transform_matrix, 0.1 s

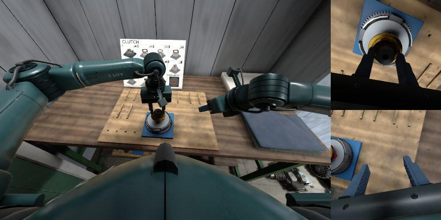R 407 -176 172, 54 20 -82, 35 -94 -1, 63. L 426 34 125, 0 0 -100, -7 100 0, 39. Base. Head 0 49. Camera 107 0 495, 66 0 -75, 0 -100 0
right matrix: 0.766 0.346 0.541 0.407 0.279 -0.938 0.205 -0.176 0.579 -0.006 -0.816 0.172; gripper: 0.063
left matrix: -0.997 -0.071 0.001 0.426 -0.071 0.997 0.005 0.034 -0.001 0.005 -1.000 0.125; gripper: 0.039
base: 0.000 0.000 0.000
head: -0.002 0.851

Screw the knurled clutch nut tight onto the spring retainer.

right matrix: 0.766 0.347 0.541 0.407 0.279 -0.938 0.205 -0.176 0.579 -0.006 -0.815 0.172
left matrix: -0.856 -0.517 -0.002 0.426 -0.517 0.856 0.004 0.034 -0.001 0.005 -1.000 0.125
head: 0.000 0.851
